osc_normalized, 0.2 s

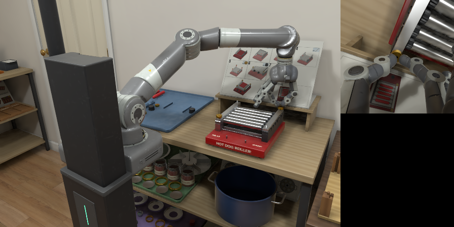R 656 -351 137, 6 0 -100, -41 91 -2, 3, tips 0 -13 175, 30 105 172, 0 13 178, -30 104 172. Base. Camera -592 -725 620, 72 58 -39, 61 -79 -5

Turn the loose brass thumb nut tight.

[-0.002, -0.002, -0.001, -0.022, 0.007, 0.333, 1.00, 0.000, -0.016, 0.003, 0.000, 0.016, -0.014, 0.000, 0.022, 0.009, 0.000, 0.015, -0.014, 0.000, 0.000, 0.000]
